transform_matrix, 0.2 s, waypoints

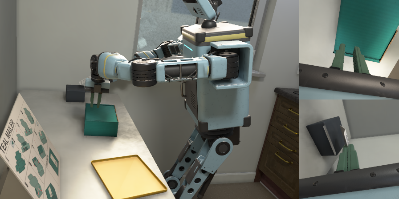R 562 -434 156, 94 18 -29, 29 5 96, 0. L 534 39 140, 3 -1 -100, -100 -9 -3, 19. Base. Camera 479 1392 636, -14 -94 -31, -99 10 13
right matrix: -0.181 0.290 0.940 0.562 0.984 0.045 0.175 -0.434 0.008 0.956 -0.293 0.156; gripper: 0.000
left matrix: 0.085 -0.996 0.035 0.534 -0.996 -0.085 -0.006 0.039 0.009 -0.034 -0.999 0.140; gripper: 0.019
base: 0.000 0.000 0.000

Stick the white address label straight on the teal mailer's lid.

right matrix: -0.181 0.290 0.940 0.559 0.984 0.045 0.175 -0.424 0.008 0.956 -0.293 0.156
left matrix: 0.083 -0.996 0.035 0.534 -0.996 -0.084 -0.007 0.039 0.010 -0.034 -0.999 0.140
